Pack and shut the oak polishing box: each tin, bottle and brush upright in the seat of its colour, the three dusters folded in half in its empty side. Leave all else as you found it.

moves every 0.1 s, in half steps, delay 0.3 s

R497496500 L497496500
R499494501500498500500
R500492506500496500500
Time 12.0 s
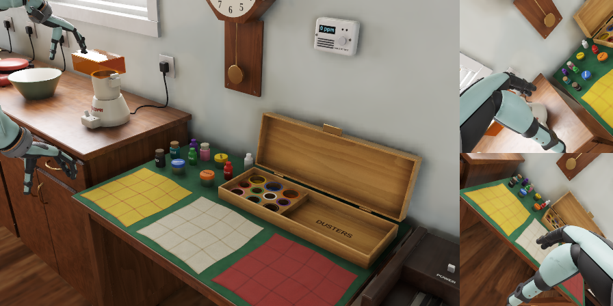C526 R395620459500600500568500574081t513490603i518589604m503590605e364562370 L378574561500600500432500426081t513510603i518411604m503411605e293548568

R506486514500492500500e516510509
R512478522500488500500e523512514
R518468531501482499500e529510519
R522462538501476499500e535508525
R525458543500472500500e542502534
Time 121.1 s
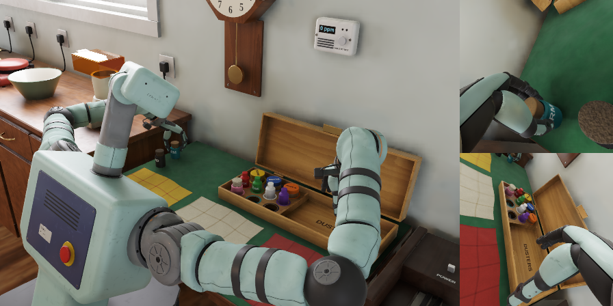C526 R551632462500600500494500600081t513490603i518589604m503590605e532613374 L443673611500600500402500478029t513483604i517441605m504440605e358629569

L497482497
L497468497
L499452499
L499434499
L501424496
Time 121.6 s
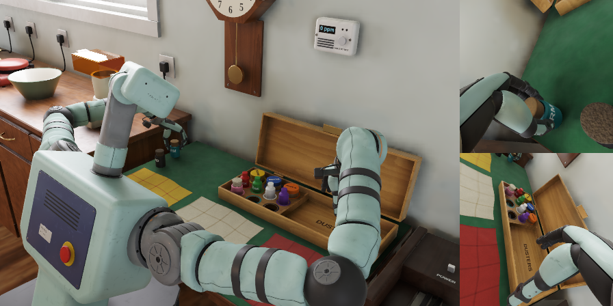C526 R551632462500600500494500600081t513490603i518589604m503590605e532613374 L443670611500600500403500478029t513483604i518442605m503441605e358628569

L514432480500502500500
L527446462500504500500
L540468449500508500500
L546488442499512499500
L548496438499512499500t500486497
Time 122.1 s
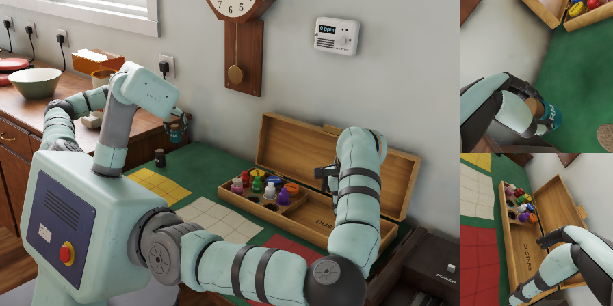C526 R551632462500600500494500600081t513490603i518589604m503590605e532613374 L445654608500600500402500479029t513483604i518442605m503441605e359623569

L548498438500512500500
L548496438501512499500
L549496436500510497500
L549496436499510499500
L548496438500512500500
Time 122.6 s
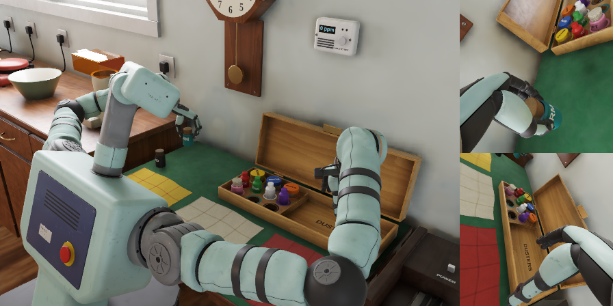C526 R551632462500600500494500600081t513490603i518589604m503590605e532613374 L459652592499600500401499489029t513483604i518442605m503441605e366624571

L548496438500512500500
L549496439499510499500
L549496436499510499500
L549496436500512500500
L548496438500512500500
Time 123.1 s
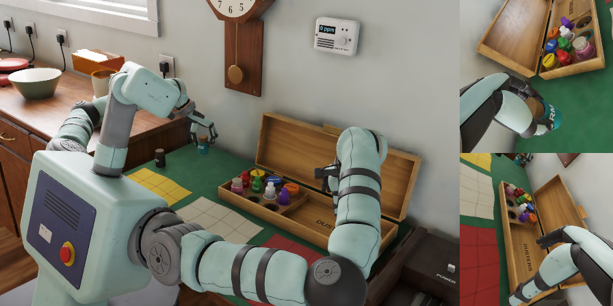C526 R551632462500600500494500600081t513490603i518589604m503590605e532613374 L473651576500600500400500499029t513483604i518442605m503441605e378626574

L548496438500510497500
L548496438500510497500
L548496438500510500500
L548496438500510500500
L548496438499512499500
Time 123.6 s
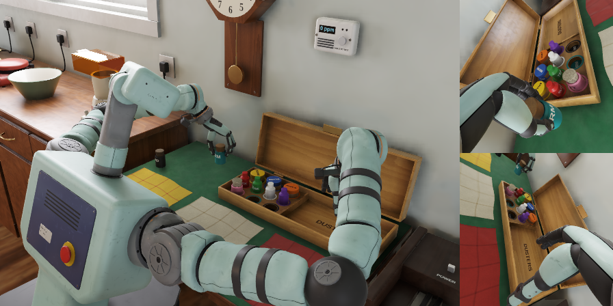C526 R551632462500600500494500600081t513490603i518589604m503590605e532613374 L488651559500600500400500509029t513483604i518442605m503441605e393627574

L546496439500512497500
L546496439501510499500
L545496441500512500500
L542502446499512499500
L531526458500508497500
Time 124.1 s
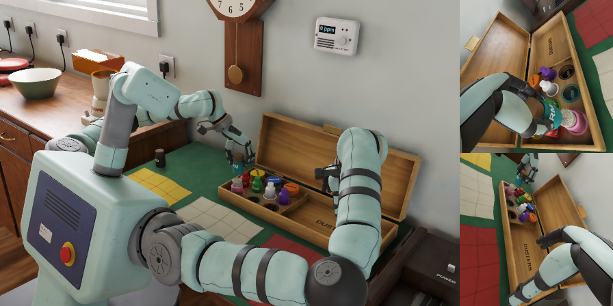C526 R551632462500600500494500600081t513490603i518589604m503590605e532614374 L502651542500600500402500520029t513483604i518442605m503441605e410627571

L519550471
L508554486
L501546496
L497530500
L497516500
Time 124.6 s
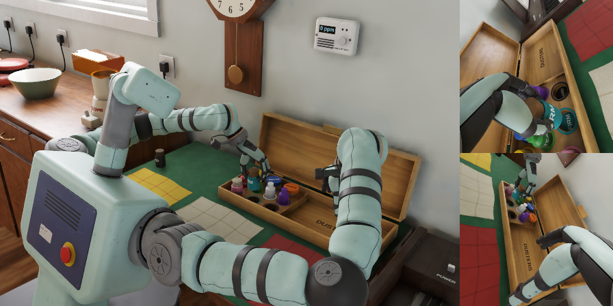C526 R551632462500600500494500600081t513490603i518589604m503590605e532613374 L511659531500600500404500527029t513483604i518442605m503441605e423631565

L497506500
hold
hold
L496498499
L496502499
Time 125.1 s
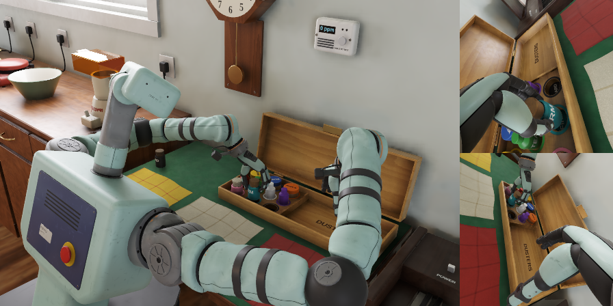C526 R551632462500600500494500600081t513490603i518589604m503590605e532614374 L512665531501600500404501527029t513483604i518442605m503441605e422636565

L496504499499500501500
L496506499
L497508500
L499508499t499486497
L499508499
L497508500
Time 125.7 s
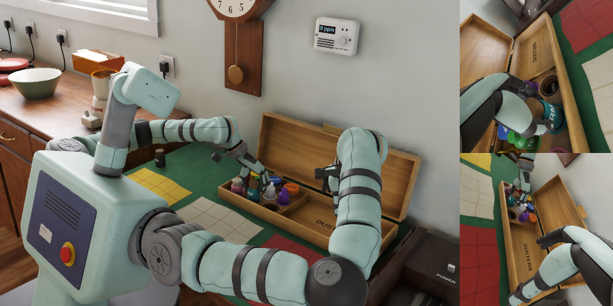C526 R551632462500600500494500600081t513490603i518589604m503590605e532613374 L511667531500600500404500527029t513483604i518442605m503441605e422637565

L497506500
L496506499
L496506499
L497504500
hold
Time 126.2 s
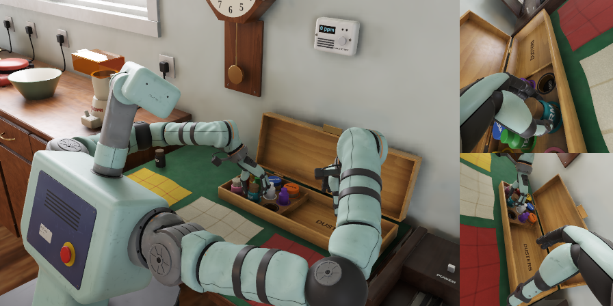C526 R551632462500600500494500600081t513490603i518589604m503590605e532614374 L512670531500600500404500527029t511483604i518442605m503440605e422639565

hold
Lt501493499i500504499m500503499
Lt501500500i500500501m500501500
Lt500501500i500499500m500499500
Lt500501500i500498500m500498500
Lt500502500i500498500m500497500
Lt500503500i500497500m500497500
Lt500505500i500494500m500495500
Lt501503500
